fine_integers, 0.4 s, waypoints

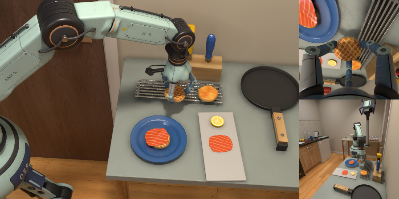R 536 275 94, 1 0 -100, 22 98 1, 62, tips 0 -40 147, 34 19 146, -33 19 146. Base. Camera 560 -564 1039, -9 64 -76, 99 14 0
53575,27483,9450,3391,31107,58,6208,0,-4005,14656,3354,1930,14616,-3334,1901,14646,0,0,0

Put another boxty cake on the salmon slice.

50891,16556,9517,4066,31031,-26,4696,0,-3726,14550,2989,1732,14557,-2925,1664,14568,-1,2,0
